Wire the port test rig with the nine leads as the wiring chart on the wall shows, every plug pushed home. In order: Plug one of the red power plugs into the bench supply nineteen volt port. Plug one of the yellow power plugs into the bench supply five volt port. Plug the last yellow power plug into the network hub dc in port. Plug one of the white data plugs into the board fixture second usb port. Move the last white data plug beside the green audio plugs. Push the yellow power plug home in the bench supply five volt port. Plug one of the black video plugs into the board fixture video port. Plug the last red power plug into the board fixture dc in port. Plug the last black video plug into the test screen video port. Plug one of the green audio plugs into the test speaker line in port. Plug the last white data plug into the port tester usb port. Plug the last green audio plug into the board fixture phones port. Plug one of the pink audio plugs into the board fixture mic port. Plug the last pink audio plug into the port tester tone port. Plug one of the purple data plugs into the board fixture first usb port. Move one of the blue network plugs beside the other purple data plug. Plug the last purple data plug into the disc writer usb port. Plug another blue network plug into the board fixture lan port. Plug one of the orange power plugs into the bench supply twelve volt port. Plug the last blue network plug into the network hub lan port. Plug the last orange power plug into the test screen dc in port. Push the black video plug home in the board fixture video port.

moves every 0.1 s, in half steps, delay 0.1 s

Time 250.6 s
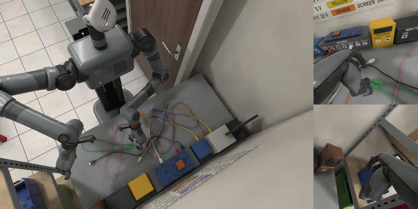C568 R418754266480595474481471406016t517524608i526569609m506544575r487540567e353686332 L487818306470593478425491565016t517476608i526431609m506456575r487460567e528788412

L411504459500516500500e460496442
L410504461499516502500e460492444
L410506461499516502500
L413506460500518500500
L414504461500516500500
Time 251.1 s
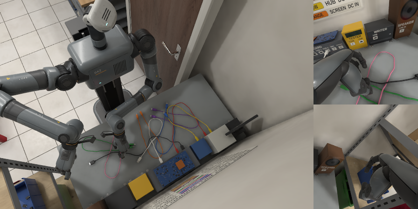C568 R418754266480595474481471406016t517524608i526569609m506544575r487540567e353686332 L461820295467593483436491576016t517476608i526431609m506456575r487460567e516787396

L416504461499516502500e465474441
L423504466499514502500e484462436
L435502468499512502500e490456436
L448502474500510500500e489458446
L459502480500508500500e488466459
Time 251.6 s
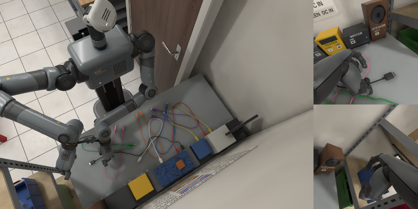C568 R418754266480595474481471406016t517524608i526569609m506544575r487540567e353686332 L440821285464593488447491584016t517476608i526431609m506456575r487460567e508778380

L476500491e493480478
hold
hold
hold
L501500498
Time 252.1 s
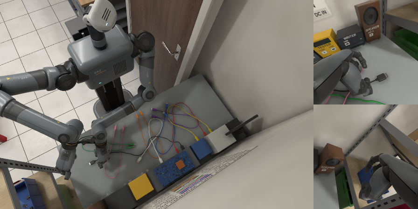C568 R418754266480595474481471406016t517524608i526569609m506544575r487540567e353686332 L436821284464593489449491586016t517476608i526431609m506456575r487460567e506773374

R500510500e502508501 L500510500e500512500
R498526499e502524501 L500526500e502528501
R500538500e502536501 L500538500e502538501
R500536500e502536501 L500536500e500538500
R500526500e500528500 L500526500e500530500
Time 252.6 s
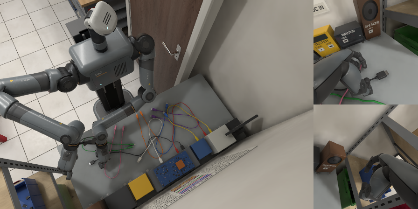C568 R418759266480595474481471406016t517524608i526569609m506544575r487540567e353691332 L436827284464593489449491586016t517476608i526431609m506456575r487460567e506779374

R500512500e500512500 L500512500
hold
hold
hold
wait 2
Le517482483
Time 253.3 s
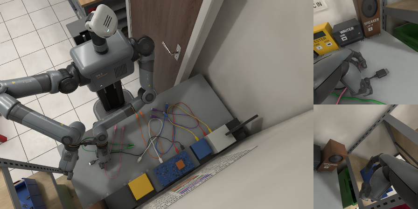C568 R418763266480595474481471406016t517524608i526569609m506544575r487540567e353694332 L436830283464593489449491586016t517476608i526431609m506456575r487460567e506782374

L500498500e529464468
Le531454465
Le526452467
Le521448467
L494500500e508452469
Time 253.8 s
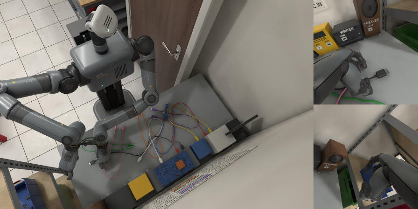C568 R418763266480595474481471406016t517524608i526569609m506544575r487540567e353694332 L436830283464593488449491586016t517476608i526431609m506456575r487460567e511773367

L477500498502496501500e484464475
L467504496502492501500e466472478
L465506495500492500500e460474480
L471508493500492500500e462482487
L479512494500492500500e465496495
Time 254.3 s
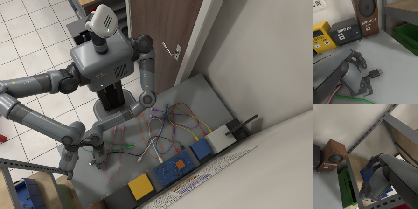C568 R418763266480595474481471406016t517524608i526569609m506544575r487540567e353694332 L430831283464593487445490583016t517476608i526431609m506456575r487460567e507763360

L488516498500492500500
L496516499500492500500
L499512497499494502500
hold
hold
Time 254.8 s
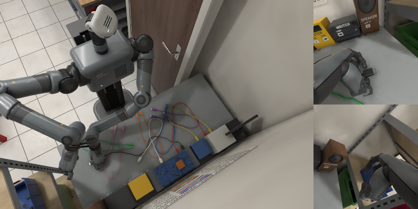C568 R418763266480595474481471406016t517524608i526569609m506544575r487540567e353695332 L427835281465592485439490579016t517476608i526431609m506456575r487460567e500764360

L502500501
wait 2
Lt500499500i500502500
Lt500496500i500505500
hold
Lt500496500i500505500
Li500505500
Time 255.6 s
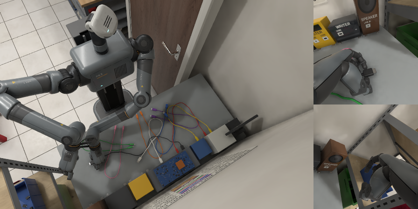C568 R418763266480595474481471406016t517524608i526569609m506544575r487540567e353694332 L427835281465592485439490579011t517473608i526435609m506456575r487460567e500764360

Lt500498500i500505500
Lt500499499i500503499
Lt501488494i499512492m500500497r500500498
Lt503478488i498520485r500500497
Lt504474486i498523483m500500497
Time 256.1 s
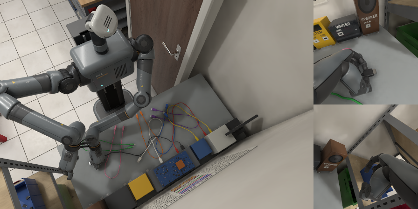C568 R418763266480595474481471406016t517524608i526569609m506544575r487540567e353694332 L427835281465592485439490579008t517472608i525439609m506456575r487460567e500764360

Lt505474486i498525482m500500497r500500497
Lt505473486m500500497r500500497
Lt505473485m500500497
Li498526480m500500497r500500497
hold
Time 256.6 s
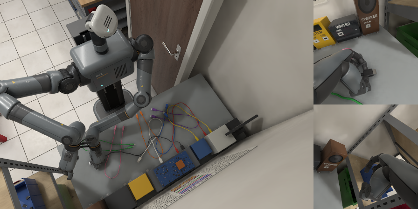C568 R418763266480595474481471406016t517524608i526569609m506544575r487540567e353694332 L427835281465592485439490579005t517469607i525439609m506456569r487460561e500764360

L500500500m500500497r500499497
R500490500e501492498 L500492500e497490501
R500474500e501476498 L500476500m500500497r500499498e497474501
R499460502e500460500 L499460502e498460499
R501454503e502454501 L499454502e500456500
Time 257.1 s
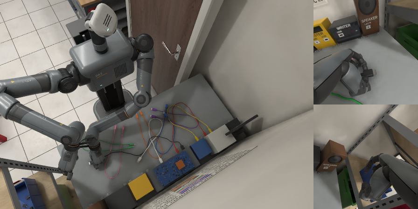C568 R418760266480595474481471406016t517524608i526569609m506544575r487540567e353692332 L427832281465592485439490579005t516469608i525440610m506456565r487459558e500761360

R501454503498500499500e500456500 L502456501m500499499r500499499e500456500
R500466500e499466497 L502466501e498464499
R500484500e501482496 L500482500e498480499
Re501496498
hold
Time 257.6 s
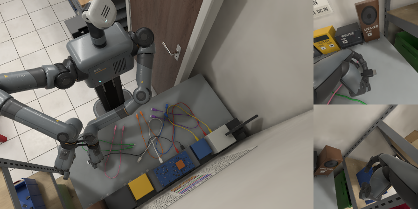C568 R418751266481594474481470407016t517524608i526569609m506544575r487540567e353682332 L427822281465592485439490579006t516469608i525440610m506455564r486457557e500751360

hold
hold
L517490511497496501500
R500498500 L536482523494492504500
L550476532491488507500
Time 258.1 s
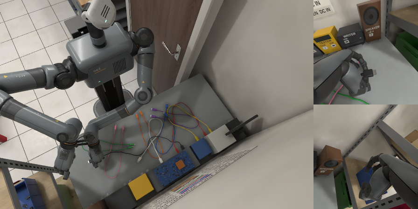C568 R418751266481595474481470407016t517524608i526569609m506544575r487540567e353682332 L429821283465592483438491578006t516469608i525440610m506455564r486457557e502752360

L556472539490486509500e580506516
L564468544489484511500e586502522
L571466549487482510500e588504532
L575464550486482509500e586504539
L579464552486480509500
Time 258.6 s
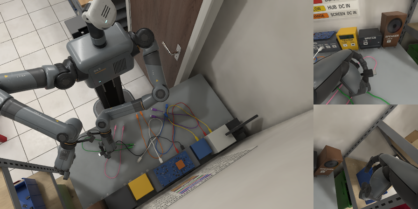C568 R418751266481595474481470406016t517524608i526569609m506544575r487540567e353682332 L446812294460586467428493569006t516469608i525440610m506455564r486457557e524753366

L580472553488478508500e568528567
L583480551492474505500e554548581
L586490548495472502500e542546580
L587496546497470501500e532540579
L588498545500468500500t507474484i498526478e526536577
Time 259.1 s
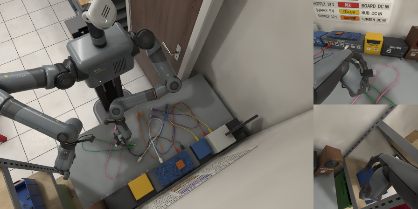C568 R418750266481595474481470407016t517524608i526569609m506544575r487540567e353682332 L470806307465580451414494551006t516469608i525440610m506455564r486457557e542761384

R500500500 L588502545500466500500e519534578
L588502545500468500500e511534582
L584502543501470498500e504534583
L575502540501472498500e500528573
L566502534498474499500e494524566
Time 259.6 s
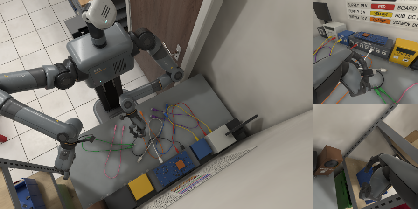C568 R418750266481595474481470407016t517524608i526569609m506544575r487540567e353682332 L494806319481580444403493523006t517469607i525440610m506455564r486457557e547770407

L554500527498478499500e495516552
L543500521501484498500e494512538
L525500512501490498500
hold
hold
